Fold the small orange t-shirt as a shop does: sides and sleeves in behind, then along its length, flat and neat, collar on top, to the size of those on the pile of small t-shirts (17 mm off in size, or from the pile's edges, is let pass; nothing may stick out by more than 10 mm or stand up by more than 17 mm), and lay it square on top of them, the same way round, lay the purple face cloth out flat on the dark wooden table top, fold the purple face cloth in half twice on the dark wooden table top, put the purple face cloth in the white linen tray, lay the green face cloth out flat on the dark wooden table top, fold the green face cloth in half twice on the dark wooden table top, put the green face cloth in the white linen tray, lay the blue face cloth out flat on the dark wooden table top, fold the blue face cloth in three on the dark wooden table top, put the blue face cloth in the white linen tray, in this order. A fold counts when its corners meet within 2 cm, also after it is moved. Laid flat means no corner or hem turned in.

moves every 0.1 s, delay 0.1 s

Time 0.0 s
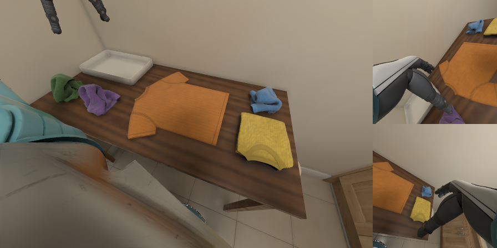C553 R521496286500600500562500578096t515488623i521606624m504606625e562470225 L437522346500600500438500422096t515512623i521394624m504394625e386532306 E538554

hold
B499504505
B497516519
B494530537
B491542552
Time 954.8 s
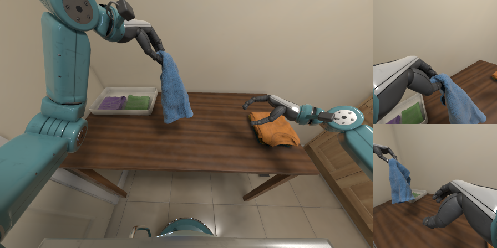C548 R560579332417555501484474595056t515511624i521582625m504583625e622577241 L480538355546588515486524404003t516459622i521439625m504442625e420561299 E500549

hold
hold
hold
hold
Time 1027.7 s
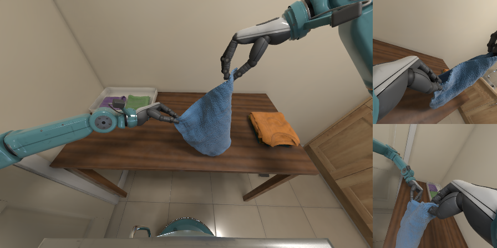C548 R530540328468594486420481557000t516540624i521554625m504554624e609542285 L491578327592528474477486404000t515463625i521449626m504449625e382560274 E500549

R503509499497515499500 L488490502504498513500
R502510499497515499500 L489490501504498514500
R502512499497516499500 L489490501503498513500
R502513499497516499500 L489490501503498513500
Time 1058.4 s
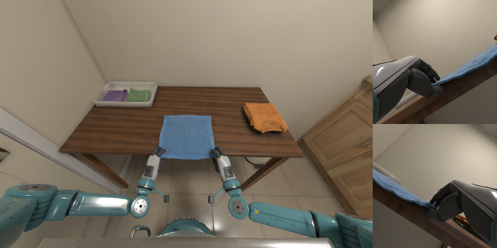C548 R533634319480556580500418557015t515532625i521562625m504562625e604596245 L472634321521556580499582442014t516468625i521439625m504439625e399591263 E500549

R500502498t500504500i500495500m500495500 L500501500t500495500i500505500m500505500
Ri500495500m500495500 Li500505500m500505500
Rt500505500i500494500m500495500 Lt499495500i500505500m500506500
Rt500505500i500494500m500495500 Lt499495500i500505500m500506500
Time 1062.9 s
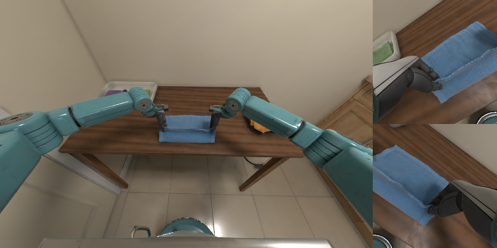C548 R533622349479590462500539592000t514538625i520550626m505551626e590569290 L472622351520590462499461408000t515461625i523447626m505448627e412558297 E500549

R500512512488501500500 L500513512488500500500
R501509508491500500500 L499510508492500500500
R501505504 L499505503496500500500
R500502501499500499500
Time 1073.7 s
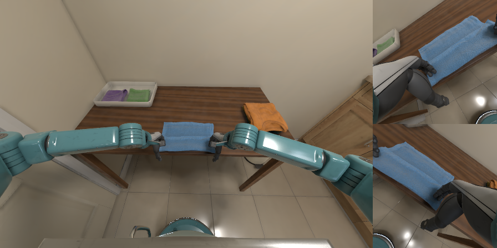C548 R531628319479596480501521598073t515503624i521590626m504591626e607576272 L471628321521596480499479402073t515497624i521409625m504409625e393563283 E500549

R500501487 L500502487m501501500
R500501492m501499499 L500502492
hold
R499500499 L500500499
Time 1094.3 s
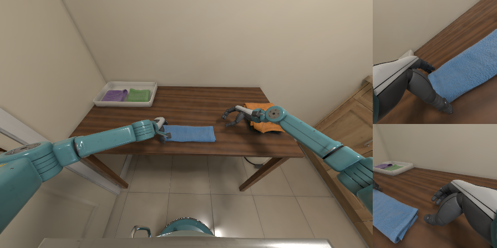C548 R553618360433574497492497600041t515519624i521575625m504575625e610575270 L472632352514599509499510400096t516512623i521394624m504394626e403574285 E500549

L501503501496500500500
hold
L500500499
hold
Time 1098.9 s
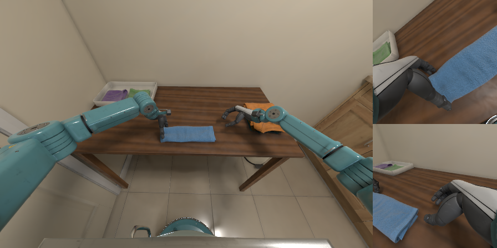C548 R553618360433574497492497600041t515519624i521575625m504575625e610575270 L472627354514593467499467406092t515507625i521400626m504400625e413565295 E500549

L500493510501500500500
L500488506504500500500e497492503
L500483503506500500500
L499485501505500500500
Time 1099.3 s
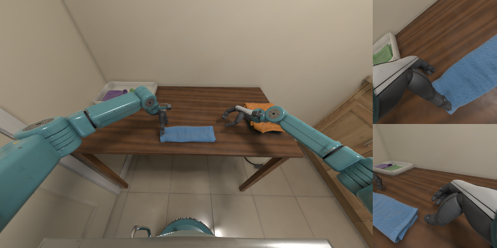C548 R553618360433574497492497600041t515519624i521575625m504575625e610575270 L472623357514594470499469405092t515507625i521400626m504400625e413562296 E500549

hold
hold
hold
L497500500501500497500t500498500i500502500m500503500
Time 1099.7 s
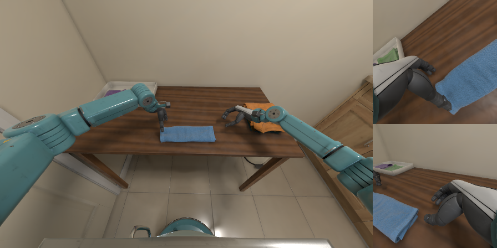C548 R553618360433574497492497600041t515519624i521575625m504575625e610575270 L472620358514595473499473404092t515507625i521400626m504400625e412562296 E500549

L493500500503500494500t500493500i500508500m500509500
L487499501505500491500t500490500i500510500m500512500
L484499502506501488500t500490499i500509499m500512500
L483499502506501486500t500491499i500509499m500512500
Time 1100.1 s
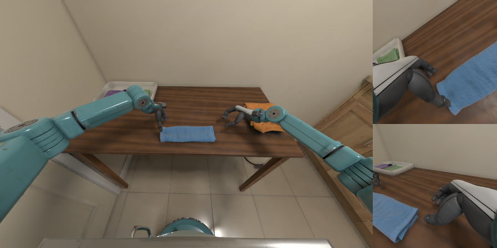C548 R553618360433574497492497600041t515519624i521575625m504575625e610575270 L468620358523595477497478403073t515498625i521410626m504411625e404564291 E500549

L483499501506500486500t500490500i500510500m500512500
L483499502506500486500t500488500i500511500m500505500
L483499502507500486500i500505500m500505500
L483500502507500486500t500497500i500504500
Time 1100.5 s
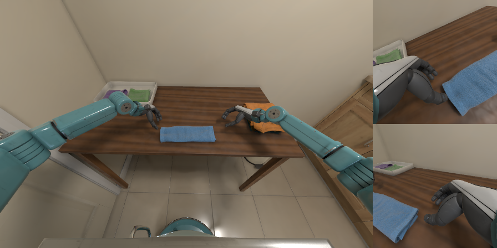C548 R553618360433574497492497600041t515519624i521575625m504575625e610575270 L462619359542590485492487401048t515485624i521422626m504422626e395567283 E500549

L483500502506500486500t500502500i500501500m500501500
L483500502506501486500t500496499i500505499m500502499
L483500502506500487500t500498500i500501500m500501500
L486500502505500489500t500496500i500503500m500502500
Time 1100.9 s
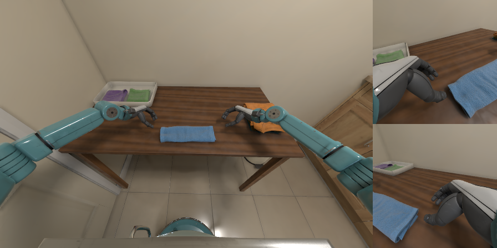C548 R553618360433574497492497600041t515519624i521575625m504575625e610575270 L456619360559580492490498401042t515482624i521426625m504425625e389570276 E500549

L490500502504500492500t500500501i500499500m500499500
L495500501i500499500m500499500
Lt500501500
hold
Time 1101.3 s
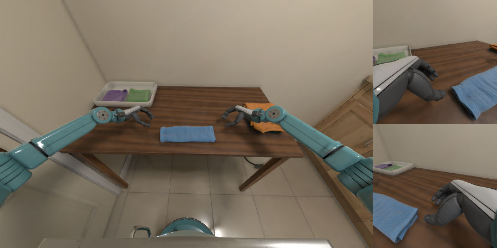C548 R553618360433574497492497600041t515519624i521575625m504575625e610575270 L452618361566575496490504401042t515481625i521425625m504425625e389572274 E500549

hold
R496499497499501499500t500495500i500505500m500506500 L505498496499500502500t500505500i500495500m500495500
R492497493498501497500t500489500i500511500m500511500 L509497492498500506500t500511500i500489500m500489500e495488503
R488495488497501495500t500485500i500515500m500515500 L514495488497500510500t500515500i500486500m500486500e495483506
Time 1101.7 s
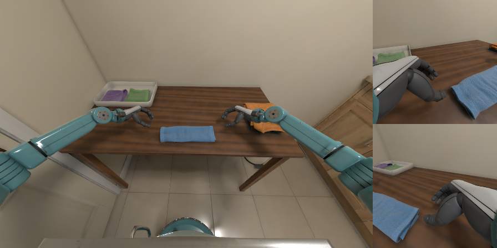C548 R552618359434575496493499600051t515514624i521580625m504580625e611574269 L454618360564577495490502401052t515486625i521420625m504420625e388570274 E500549

R485495486496501494500t500489500 L516494485496500513500t500511500
R484495485496501494500 L518494484496500514500
R484496485496501494500 L517495485496499514500i500498500
R485496486495501493500 L517496487496499514500
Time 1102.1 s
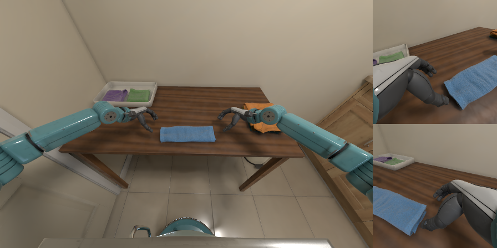C548 R545616353441580493494505600073t515503624i521591625m504591625e613572270 L460616353548587491491495401072t515497625i521410625m504410625e388565278 E500549

R485497486495501493500 L516497487496499514500
R486498487495501494500e498495507 L515497488496499514500
R486498488496501494500 L515498488495500514500
R487498489496501493500 L514498489495500514500
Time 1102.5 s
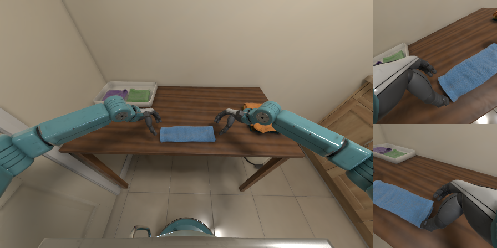C548 R541615348448585489497511599073t515503624i521591625m504591625e612570271 L465615348532594487494489401073t515497625i521409625m504410625e391564282 E500549

R488499489495501493500 L513499489496500514500
R488500489495501493500 L513499490496500514500
R488500490495501494500 L512500490496500514500
R489502490497501496500 L511502491497499511500
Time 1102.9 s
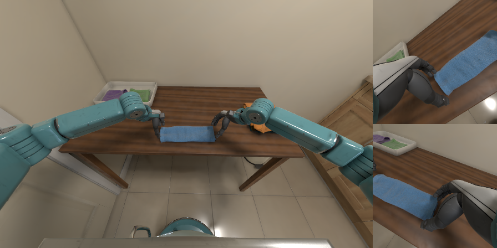C548 R535615343457589483500519598073t515503624i521591625m504591625e609570275 L470615343510598481498481402073t515497625i521409625m504410625e401563290 E500549

R490505490498500497500 L510506491498500507500
R491511491 L508511492
R492516493 L506516493e504505500
R495519495 L504519495e503505499
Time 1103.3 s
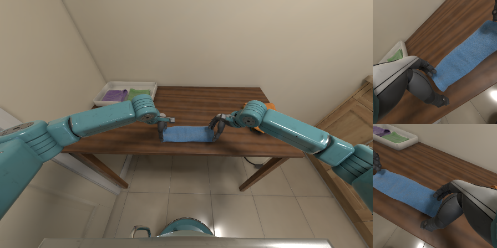C548 R531619339459589482501521598073t515503624i521591625m504591625e607572276 L473619340504598480499480402073t515497625i521409625m504410625e406564292 E500549

R498517498 L502518499
R500514500 L500515500
R501510501 L499511500
R501506500 L499506500
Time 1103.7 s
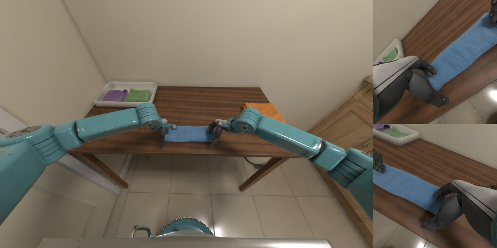C548 R531625339459589482501521598073t515503624i521591625m504591625e606574275 L474626339504598480499480402073t515497625i521409625m504410625e406566291 E500549

hold
R500500500
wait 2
R500501500 L500501500
R500503500 L500503500
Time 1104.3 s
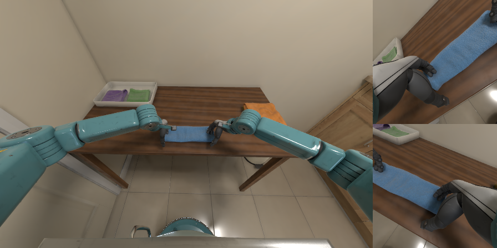C548 R531626339459589482501520598073t515503624i521591625m504591625e606575275 L474626339504598480499480402073t515497625i521409625m504410625e406567291 E500549

R499505500 L500504500
R499506499 L500504500
R499505499
hold
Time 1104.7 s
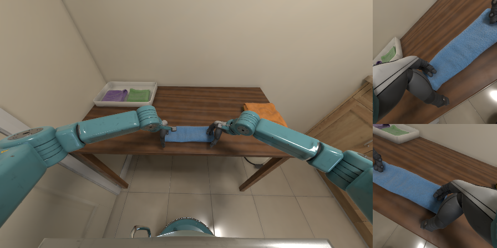C548 R531628339459589482501520598073t515503624i521591625m504591625e605576275 L474628339504598480499480402073t515497625i521409625m504410625e406567291 E500549

R500501500
L500501500
Lm500499500
L500501500
R499501500 L500501500
Rm500499500
L500501500
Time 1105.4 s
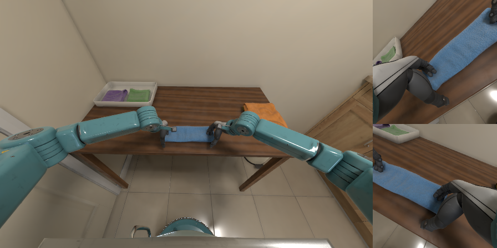C548 R531628339459590482501520598073t515503624i521591625m504590625e605576275 L474628339504598480499480402073t515497625i521409625m504409625e406568291 E500549

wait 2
Rm500500501
hold
R500501499
R500501497 L500501497
R500501493 L500501494
R500501489 L500501489
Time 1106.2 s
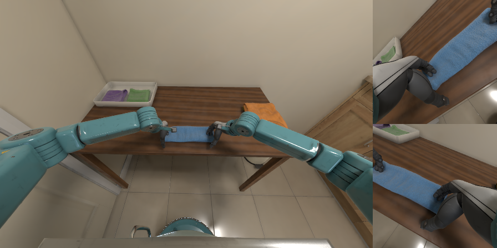C548 R530628337459590482501520598073t515503624i521591625m504591626e606576274 L474628338504598480499480402073t515497625i521409625m504409625e406568290 E500549

R501500486 L500500486
R501500484 L500499484
R501500482 L500499483
R501500481m500500499 L500500482
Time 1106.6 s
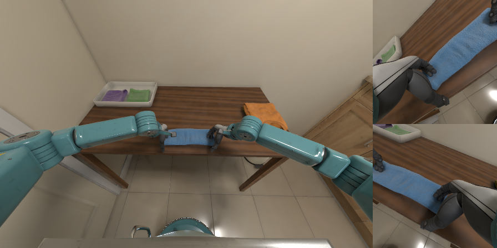C548 R531628331459590482501520598073t515503624i521591625m504591626e609576271 L474628332504598480499480402074t515497625i521409625m504409625e404569288 E500549

R501499481 L500499482
R501499482 L500499482
R500499482 L500499482
R500499481 L500500481m500501500
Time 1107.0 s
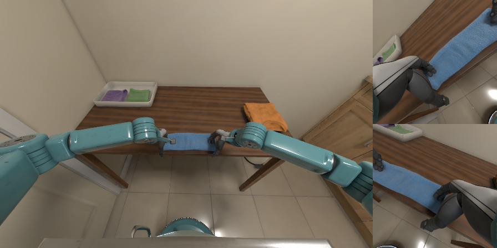C548 R531627323459590482501520598073t515503624i521591625m504591625e612576267 L474628324504598480499480402074t515497625i521409625m504409625e401570286 E500549

R500499481 L500500482
R500500483m499499500 L500500484
R500500485m499499501 L500501485
R500501488 L500501488
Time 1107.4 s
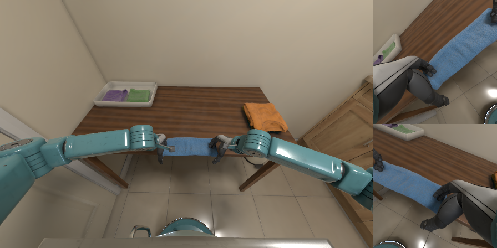C548 R531627316459590482501520598073t515503624i521591625m504591625e614577263 L474628317504598480499480402073t515497625i521409625m504409625e400571284 E500549

R500501491 L500501491
Rm500499500
R500501499
hold
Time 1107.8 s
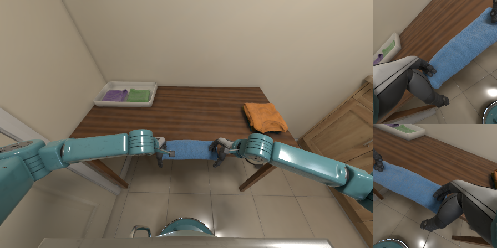C548 R531627314459589482501520598073t515503624i521591625m504590625e615577262 L473628315504598480499480402073t515497625i521409625m504409625e399572284 E500549

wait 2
R500500499507501500500
R500500498514501500500
R500502497517500500500
R500504498518500500500m500501500
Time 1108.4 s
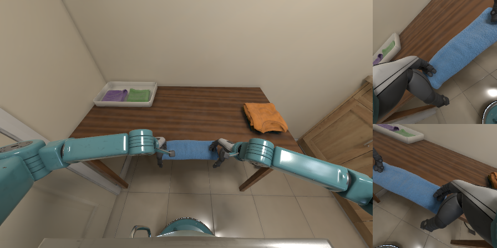C548 R531627314459591491502511599072t515503624i521591625m504590625e615578259 L473628315504598480499480402073t515497625i521409625m504409625e399572284 E500549

R500506498518500500500
R500506498518500501500
R500506499518500501500
R500506499518500500500
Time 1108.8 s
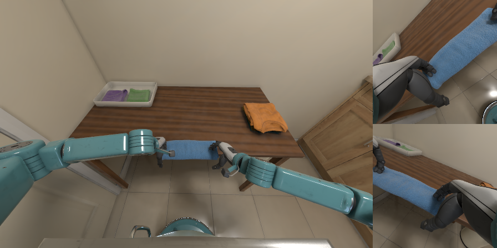C548 R531630314459590517502482598073t515503624i521591625m504591625e616584248 L473628315504598480499480402073t515497625i521409625m504409625e399572284 E500549

R500506500518500500500e496513480
R500506500518500500500e494513480
R500507501518500500500e492514479
R500507501519500500500t500502500i500498500m500498500e490515478
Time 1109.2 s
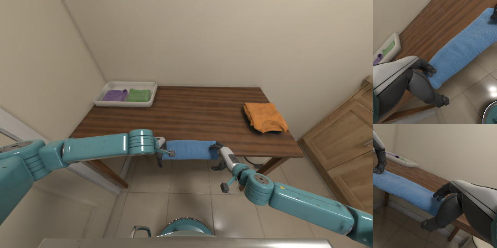C548 R531632314459584536501461592073t515503624i521591625m504591625e614588241 L473628315504598480499480402073t515497625i521409625m504409625e399572284 E500549

R500506502519500500500t500506501i500496501
R500505503518500500500t500503500i500498500
R500504504518500500500t500503500i500498500
R500504505518501500500t500508500i500495500m500497500
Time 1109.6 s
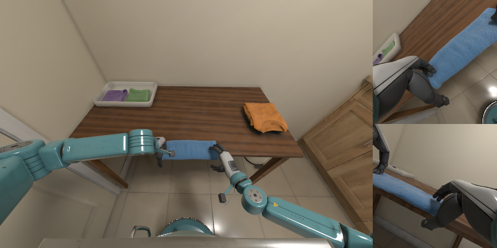C548 R531634316459572557501439579067t515507625i521588626m504589625e610593233 L473628315504598480499480402073t515497625i521409625m504409625e399572284 E500549

R500504505518500500500t500502500i500497500m500496500 Lm500500501
R499503506517500500500t500503500m500498500
R499503510512500500500t500509499i500494499m500496499
R499502514505500500500t500502500i500496500m500495500 L500500500501500500500
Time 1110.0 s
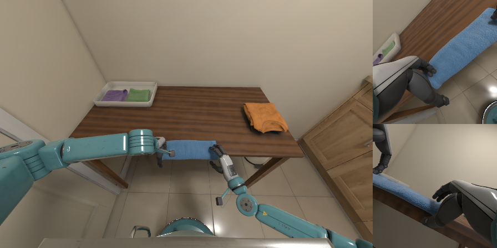C548 R531635319460554574501419559059t515511625i521584626m504586625e603599233 L473628315504598480499480402073t515497625i521409625m504409626e399572284 E500549

R499497510i500499500m500499500 L500499500507499500500
R499493503t500504500i500496500m500497500 L500499500513499501500m500499499
R500491498t500501500i500498500 L500502499517500501500
R501493497t500504500i500495500m500492500 L500504498518500500500m500500499
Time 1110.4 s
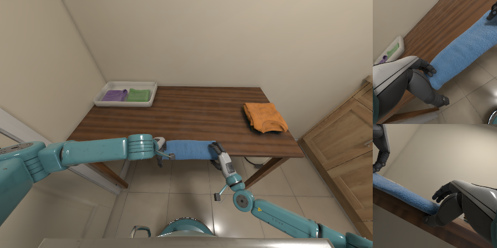C548 R531634322460552575501418558049t515516624i521579625m504582625e603599234 L473627315503600492500492400073t515497625i521409625m504409626e399574282 E500549

R500496497t500504500i500495500m500495500 L500506497518500500500
R500499497i500495500m500494500 L500506497518500500500
R500501497t500504500i500495500m500495500 L500507498518500500500e501511491
R500502498t500506500i500495500m500493500 L500507499518500500500
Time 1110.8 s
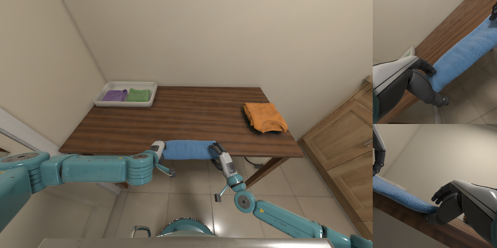C548 R531632321460552575501418558039t515520624i521574625m504575625e604598233 L473630315504598518499518402073t515497625i521409625m504409625e398579277 E500549

R500503498t500504500i500495500 L500507500518500500500
R500503498t500506500i500493500m500494500 L500507500518500500500
R500502497i500495500m500495500 L500506500518500500500
R500502497t500507500i500493500m500493500 L500506501518500500500t500498500i500502500m500502500
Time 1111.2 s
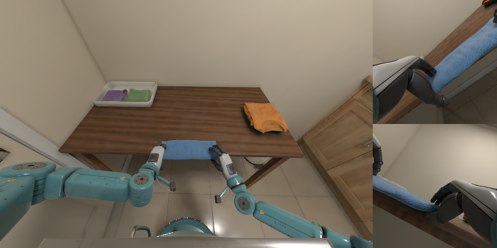C548 R531633320460552575501418558026t515526625i521566625m504567625e604598233 L473632316504590542500543409073t515497625i521409625m504409625e400585273 E500549

R500502498t500510500 L500506502518500500500t500497500e507510494
R500502498t500505500i500495500m500495500 L500506503518500500500t500492500i500506500m500503500e509509496
R500501499t500505500i500495500m500495500 L501505504518500500500t500497500i500503500m500503500e510510496
Rt500505500i500494500m500494500 L500504504518500500500t500496500i500504500e510511495
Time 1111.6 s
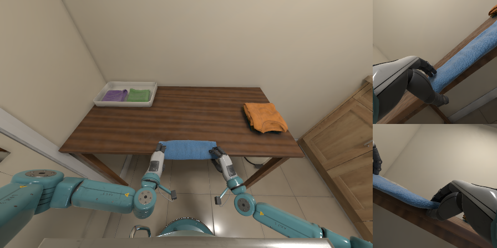C548 R531634319460552575501418557013t516533625i521560626m504562626e603599232 L474634318504576564500564423065t515492625i521413625m504412625e403589271 E500549

Ri500494500m500493499 L500504504518500500500t500499500m500502500e511511496
Rt499506500i500493500m500492499 L500504505517500500500t500497500i500503500
Rt499508499i500492499m500497498 L500503510510500500500t500491500i500507500m500504500
Rt500504499i500490498 L500501515504500500500t500497500i500503500m500505500
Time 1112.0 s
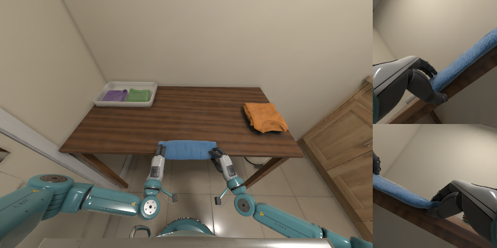C548 R531634319460552575501418557008t515535626i521556627m503559627e604598232 L474635320504559581500581441059t515490625i521417625m504414625e407593269 E500549

Rt500512496i499491497m501493497 L500496511t500499500i500502500m500505500
Rt501520494i498486495m501490497 L500493503t500497499i500503500m500502500
Rt502528490i498484493m501488496 L499492498t500499500i500502500m500501500
Ri498484493 L500493497t500496500i500505500m500505500
